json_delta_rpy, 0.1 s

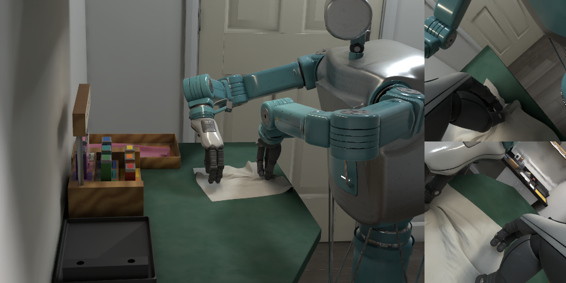R 539 76 826, -1 3 -100, -5 100 3, 53, tips 15 13 124, 21 80 125, 4 80 125. L 395 80 816, 0 1 -100, 0 100 1, 0, tips 16 -47 123, 21 -61 124, 4 -58 125. Base. Camera 853 1527 1416, -20 -93 -32, -98 20 4

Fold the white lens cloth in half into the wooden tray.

{"right": {"position": {"x": 0.2, "y": 2.6, "z": -0.7}, "rotation": {"roll": -0.7, "pitch": -0.1, "yaw": 0.0}, "grip": 0.54}}
